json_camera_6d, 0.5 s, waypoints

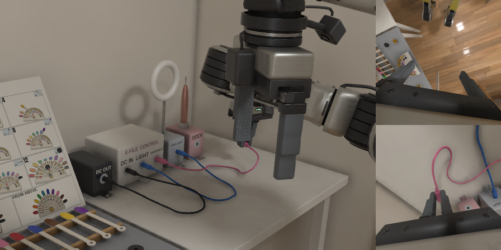R 149 43 1476, -14 88 46, -86 12 -50, 12. L 84 26 641, -5 95 31, 28 31 -91, 110. Base. Camera 555, 5 -95 -31
{"right": {"position": [0.149, 0.043, 1.476], "rotation": [0.488, 0.465, -0.739, -0.861, 0.117, -0.495], "gripper": 0.012}, "left": {"position": [0.084, 0.026, 0.641], "rotation": [0.959, -0.042, 0.281, 0.280, 0.308, -0.909], "gripper": 0.110}, "base": [0.000, 0.000, 0.000]}

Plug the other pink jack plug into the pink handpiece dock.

{"right": {"position": [0.073, 0.057, 1.489], "rotation": [0.739, 0.409, -0.536, -0.647, 0.208, -0.734], "gripper": 0.000}, "left": {"position": [0.084, 0.026, 0.641], "rotation": [0.959, -0.042, 0.281, 0.280, 0.308, -0.909], "gripper": 0.110}, "base": [0.000, 0.000, 0.000]}
